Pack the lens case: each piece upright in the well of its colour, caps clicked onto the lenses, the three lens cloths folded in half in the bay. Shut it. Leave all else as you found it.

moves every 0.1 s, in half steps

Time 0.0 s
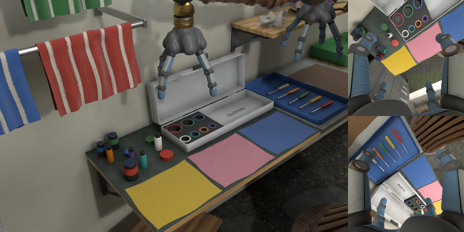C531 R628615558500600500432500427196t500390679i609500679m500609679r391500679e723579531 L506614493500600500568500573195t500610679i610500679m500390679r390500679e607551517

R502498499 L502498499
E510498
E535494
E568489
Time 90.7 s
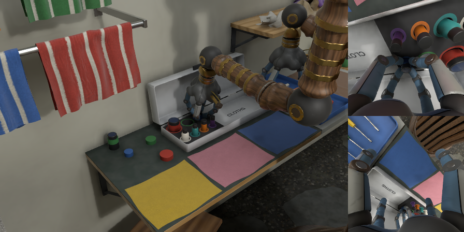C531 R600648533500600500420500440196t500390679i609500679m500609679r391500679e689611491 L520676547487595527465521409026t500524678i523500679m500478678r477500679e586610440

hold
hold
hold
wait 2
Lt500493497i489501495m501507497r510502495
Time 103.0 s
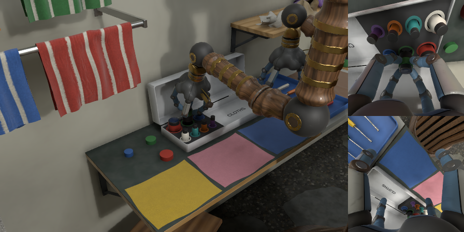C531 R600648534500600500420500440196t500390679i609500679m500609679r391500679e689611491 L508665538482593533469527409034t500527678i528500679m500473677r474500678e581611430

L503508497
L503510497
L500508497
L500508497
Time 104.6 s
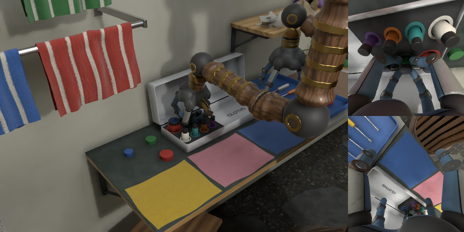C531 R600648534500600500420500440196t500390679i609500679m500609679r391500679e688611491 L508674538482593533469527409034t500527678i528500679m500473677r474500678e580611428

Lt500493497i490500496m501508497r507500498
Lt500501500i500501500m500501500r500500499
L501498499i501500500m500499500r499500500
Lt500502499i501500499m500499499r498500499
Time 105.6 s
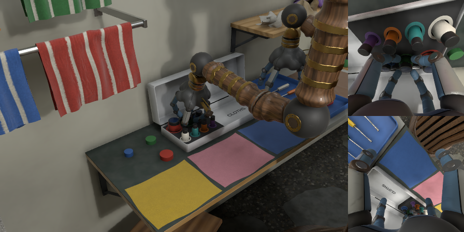C531 R600648534500600500420500440196t500390679i609500679m500609679r391500679e688611491 L508674538482593533469527409045t500533678i534500679m500468678r468500678e580611428

Lt500501501m500498501
Lt500501501
hold
L501488499
L500470500
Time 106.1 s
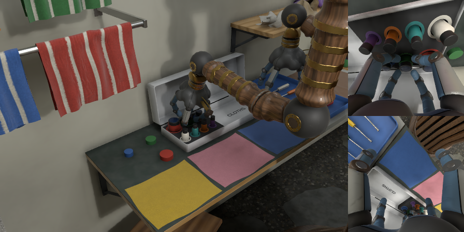C531 R600648534500600500420500440196t500390679i609500679m500609679r391500679e688611491 L508672537482593533469527409048t500534679i534500679m500467679r466500679e580611428

L500460500
L500458497499498499500
L492462486493492493500
L481466471488484487500e523496563
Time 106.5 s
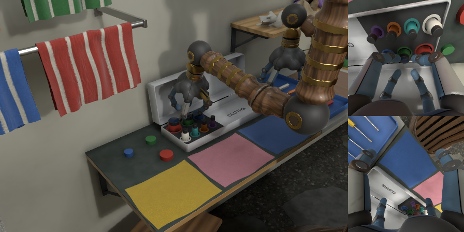C531 R600648533500600500420500440196t500390679i609500679m500609679r391500679e688611491 L507664535485594530474525407048t500534679i534500679m500466679r466500679e581611432

L473474462485480484500e527492579
L466482458485482484500e524486587
L449490454485486487500
L438498454488490487500
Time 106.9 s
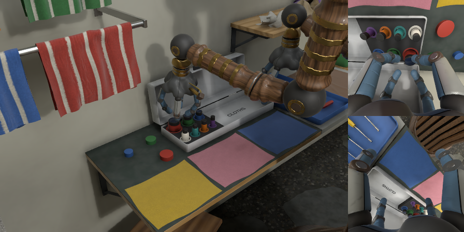C531 R600648534500600500420500440196t500390679i609500679m500609679r391500679e688611491 L498661526493598519487518402048t500534679i534500679m500466679r466500679e585609449

L431500452488492487500
L430502451488494487500
L432504457489494488500
L435508465490494493500e451468565
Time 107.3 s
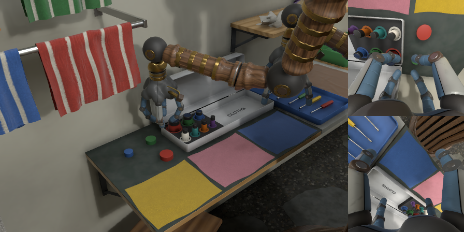C531 R600648534500600500420500440196t500390679i609500679m500609679r391500679e689611491 L482662516503599511493511401048t500534679i534500679m500466679r466500679e578603466

L443518482493496496500
L452528504
L463536516
L473538517
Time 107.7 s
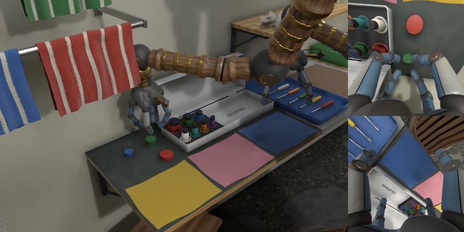C531 R600648534500600500420500440196t500390679i609500679m500609679r391500679e689611491 L472669516505599509495509401048t500534679i534500679m500466679r466500679e568597475

L484538515
L497540508
L504528504
L504510502
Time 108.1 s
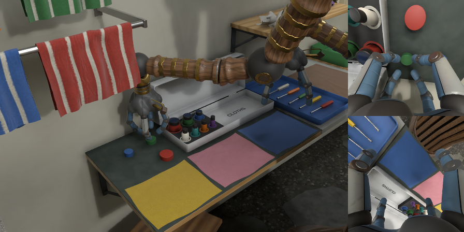C531 R600648534500600500420500440196t500390679i609500679m500609679r391500679e689611491 L471676518504600509495509401048t500534679i534500679m500466679r466500679e565596476

L503500500
hold
hold
L501506499
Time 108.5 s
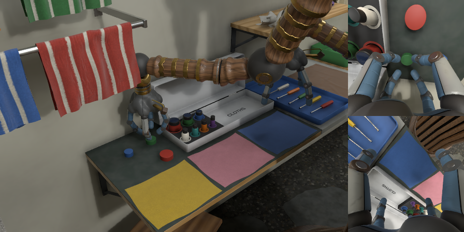C531 R600648534500600500420500440196t500390679i609500679m500609679r391500679e689611491 L471677518504600509495509401048t500534679i534500679m500466679r466500679e565596476

L501516499
L504522499
L504524499
L501520499
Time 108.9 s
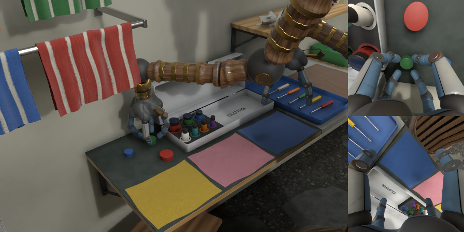C531 R600648534500600500420500440196t500390679i609500679m500609679r391500679e689611491 L471682518504600509495509401048t500534679i534500679m500466679r466500679e565596475

L501514499
L501510499
L501512499e500498506
L503508500e501496507
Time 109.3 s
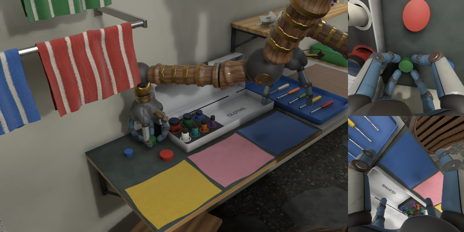C531 R600648533500600500420500440196t500390679i609500679m500609679r391500679e689611491 L471685518504600509495509401047t500534679i534500679m500466679r466500679e564596475

hold
hold
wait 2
Lt500495500i496500500m500504500r505500500
hold
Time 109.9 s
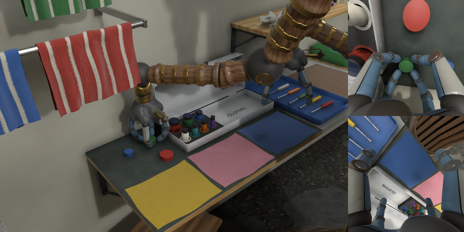C531 R600648534500600500420500440196t500390679i609500679m500609679r391500679e689611491 L471685518504600508495508401044t500532679i532500679m500468679r468500679e564596476

L503498500t500495500i496500500m500505500r505500500
Lt500495500i495500500m500505500r505500500
L501498499t500499500m499500500r502500500
Lt500496498i495500498m500506498r506500498
Lt500488494i484500492m500517492r517500492
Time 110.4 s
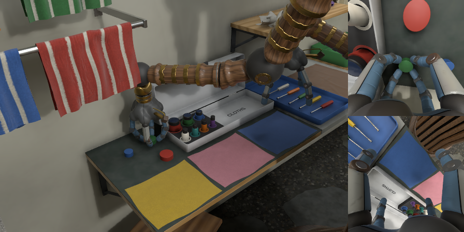C531 R600648534500600500420500440196t500390679i609500679m500609679r391500679e689611491 L471685518504600509495509401039t500529679i529500679m500470679r471500680e564596476

Lt500481490i475500485m501527485r527500485
Lt500480489i473500484m500529483r529500483
hold
Lm501527485
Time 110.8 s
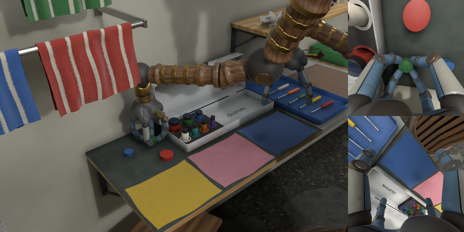C531 R600648534500600500420500440196t500390679i609500679m500609679r391500679e689611491 L471685518504600509495509401035t500527678i528500678m499472678r473500678e564596476

hold
L501496499
L501482499
L503466494
L507458490500496500500
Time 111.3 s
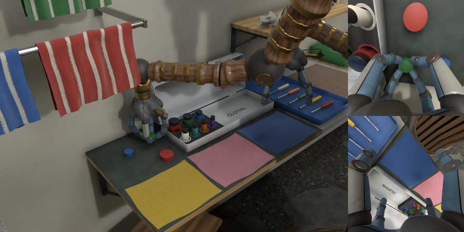C531 R600648534500600500420500440196t500390679i609500679m500609679r391500679e689611491 L471681518504600509495509401035t500527678i528500678m500472678r473500678e565596475

L513456485500492500500
L518454478500490500500
L522452474500488500500
L525450471500486500500e529510487
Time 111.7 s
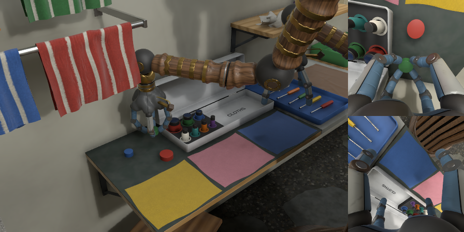C531 R600648534500600500420500440196t500390679i609500679m500609679r391500679e689611491 L475670513502600509504509400035t500527678i528500678m500472678r473500678e571599471

L529452476500486500500
L540466496
L552482517499498499500
L556488527
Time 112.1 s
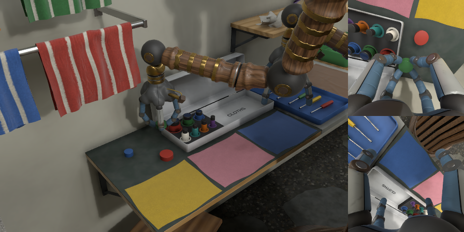C531 R600648533500600500420500440196t500390679i609500679m500609679r391500679e689611491 L482664512501600509509509401035t500527678i528500678m500472678r473500678e578602467

L556486530
L555490536e526504498
L557498543e525500504
L556498549e522498506
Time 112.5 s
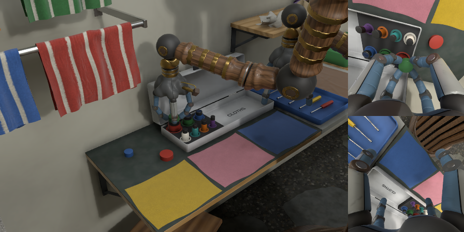C531 R600648534500600500420500440196t500390679i609500679m500609679r391500679e689611491 L496662522502600509509509401035t500527678i528500678m500472678r473500678e584604464

L555498547e520498506
L551500546e519496509
L545500543
L531502536t500482490i474499485m502527484
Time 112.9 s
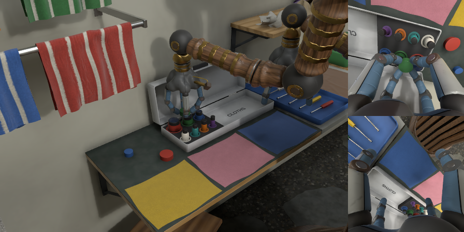C531 R600648534500600500420500440196t500390679i609500679m500609679r391500679e689611491 L506662532502600509509509401035t500527678i528500678m500472678r473500678e589603465

L516506532501500499500
L509506527
L508506526
L507512516
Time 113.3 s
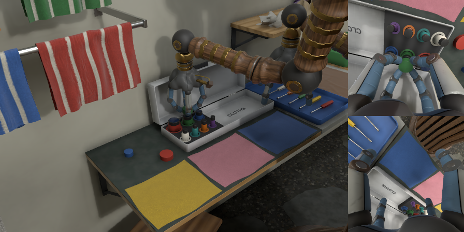C531 R600648534500600500420500440196t500390679i609500679m500609679r391500679e689611491 L508664539502600509509509401035t500527678i528500678m500472678r473500678e589602469

L503516503
hold
hold
L501498499
hold
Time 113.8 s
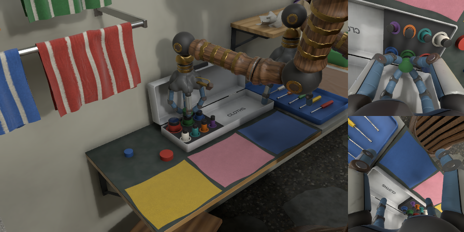C531 R600648534500600500420500440196t500390679i609500679m500609679r391500679e689611491 L508666539502600509509509401035t500527678i528500678m500472678r473500678e589602469

hold
hold
L500500497
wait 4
L502502496
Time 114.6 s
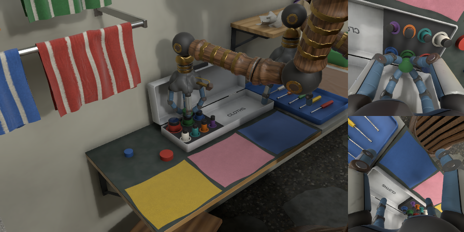C531 R600648534500600500420500440196t500390679i609500679m500609679r391500679e689611491 L508667539502600509509509401035t500527678i528500678m500472678r473500678e589602469

L502506496
L503506497
L501506499
L501506499
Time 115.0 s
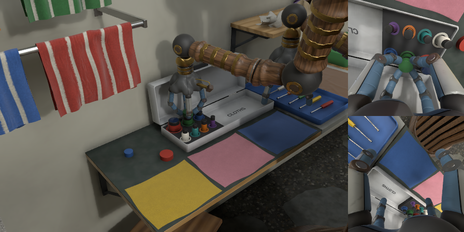C531 R600648534500600500420500440196t500390679i609500679m500609679r391500679e689611491 L508668538502600509509509401035t500527678i528500678m500472678r473500678e589602468

L501506499
L501506499
L501506499
L501506499
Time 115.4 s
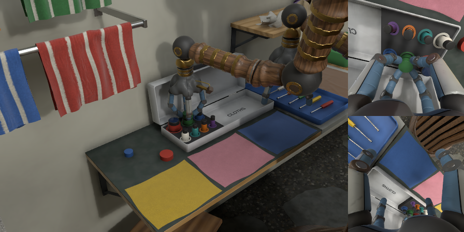C531 R600648534500600500420500440196t500390679i609500679m500609679r391500679e689611491 L508670538502600509509509401035t500527678i528500678m500472678r473500678e589602468

L501508499
L501508499
L501506499
L501508499
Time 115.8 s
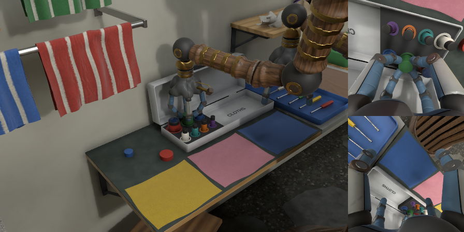C531 R600648534500600500420500440196t500390679i609500679m500609679r391500679e689611491 L508671538502600509509509401035t500527678i528500678m500472678r473500678e589602467

L501498499
Li474498486m501527485
hold
hold
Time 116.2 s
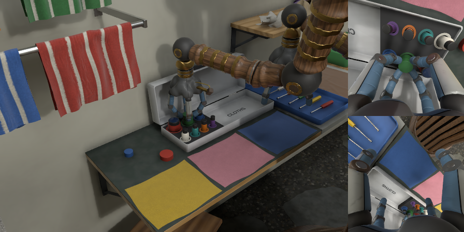C531 R600648534500600500420500440196t500390679i609500679m500609679r391500679e689611491 L508671538502600509509509401035t500527678i528500678m500472678r473500678e589603467

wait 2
L501500499
L501502499
hold
L501504499
L501506499
L501508499
L501510499
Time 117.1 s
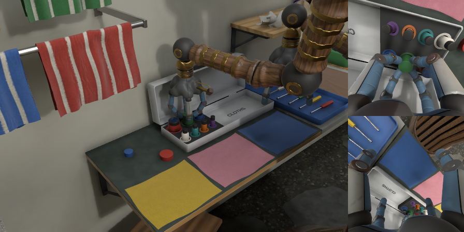C531 R600648534500600500420500440196t500390679i609500679m500609679r391500679e689611491 L508671538502600509509509401035t500527678i528499678m500472678r473500678e588602467

L501512499
hold
L501512499
L501514499
L501516499
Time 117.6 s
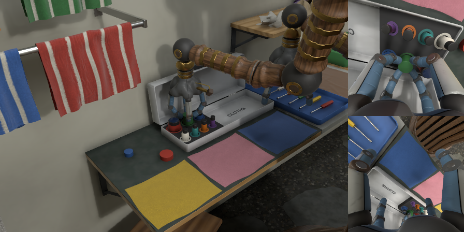C531 R600648534500600500420500440196t500390679i609500679m500609679r391500679e688611491 L508672538502600509509509401035t500527678i528499678m500472678r473500678e588602467

L501518499i473501486m500527485r527500485
hold
hold
L501500499
hold
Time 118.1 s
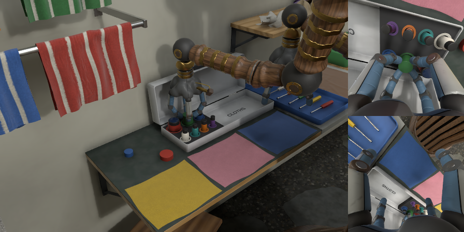C531 R600648534500600500420500440196t500390679i609500679m500609679r391500679e688611491 L508671538502600509509509401035t500527678i528500678m500472678r473500678e588602468

hold
hold
L501502499
hold
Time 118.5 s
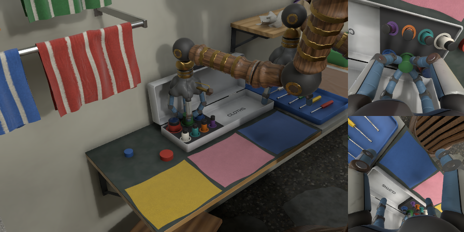C531 R600648534500600500420500440196t500390679i609500679m500609679r391500679e689611491 L508672538502600509509509401035t500527678i528500678m500472678r473500678e588603467

L501500499
L501496499
L501492499
L501490499
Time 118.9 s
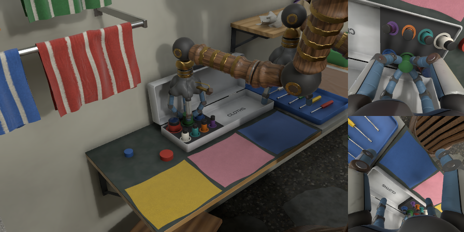C531 R600648534500600500420500440196t500390679i609500679m500609679r391500679e689611491 L508671538502600509509509401035t500527678i528501678m500472678r473500678e588603467

L503490497t500481490i473499484
hold
hold
hold
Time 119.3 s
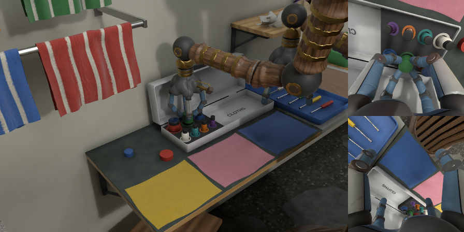C531 R600648534500600500420500440196t500390679i609500679m500609679r391500679e689611491 L508670538502600509509509401035t500527678i528500678m500472678r473500678e588603467

L500504500499500499500
L501508501
L501504501
hold
hold
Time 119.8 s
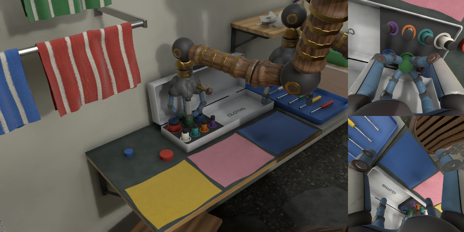C531 R600648534500600500420500440196t500390679i609500679m500609679r391500679e689611491 L508671538503600508509508401035t500527678i528500678m500472678r473500678e588602468

Lt500486493i479499489m501521489r521500489
Lt500495498i493500497m500507497r507500497
Lt500501500i501500500m500499500r499500500
Lt500501500i501500500m500499500r499500500
Lt500502500i502500500m500499500r499500500
Lt500502499m500498499r499500499
Li502500499r499500499
Li501500500
Lr499500500
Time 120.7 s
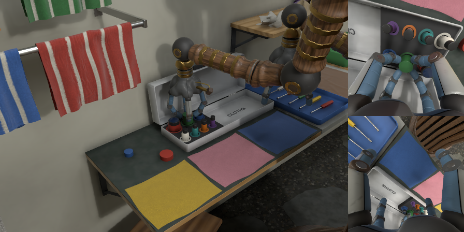C531 R600648534500600500420500440196t500390679i609500679m500609679r391500679e689611491 L508671539503600509509508401043t500531677i532500678m500468678r469500678e588602468

hold
hold
L502484496t500506501i506500500m500494501r493500501
L502470496t500507501
L503464497
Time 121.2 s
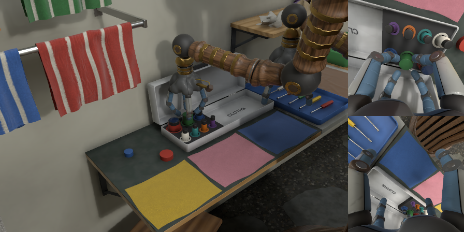C531 R600648534500600500420500440196t500390679i609500679m500609679r391500679e689611491 L508667538503600509509508401054t500537678i537500678m500463679r464500679e588602468

L502466493r497500500
L497474476t500501500m500499500
L493482454i501500500
L487488439500502500500e497512467
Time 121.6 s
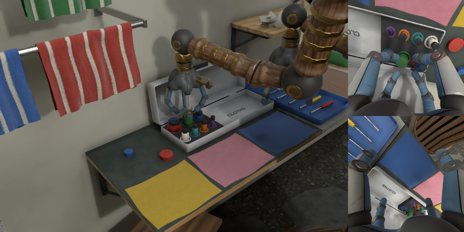C531 R600648534500600500420500440196t500390679i609500679m500609679r391500679e689611491 L507662532502600509509508401056t500538678i538500678m500462679r462500679e588604464

L482492434500504500500
L471500431499508501500
L460504428498512504500
L454506428498514504500
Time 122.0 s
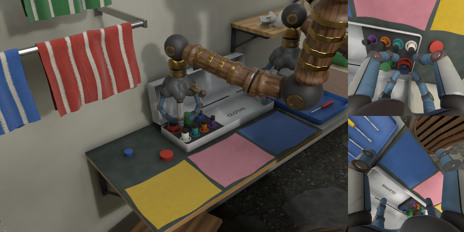C531 R600648534500600500420500440196t500390679i609500679m500609679r391500679e689611491 L500662516501600508501508400057t500538678i538500678m500462679r462500679e585607454

L456506429498516504500
L457506428497514506500e485508470
L461508429498514507500e490506471
L468514437498512504500e490506471
